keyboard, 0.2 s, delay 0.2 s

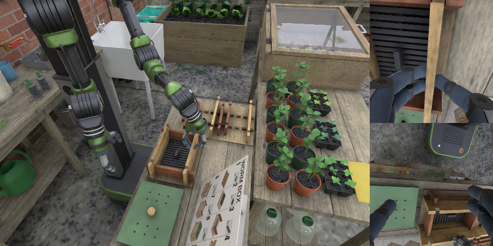R -292 649 490, 10 96 26, -2 -26 97, 100, tips 0 -59 146, 12 58 147, -12 58 147. L 2 755 605, -13 98 -12, 96 10 -27, 7, tips 0 11 144, 12 -13 146, -12 -13 146. Base. Camera 864, -3 71 70, 100 4 0

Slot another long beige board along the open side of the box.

L> z7 thumb 0 3 0 index 0 -3 0 middle 0 -3 0
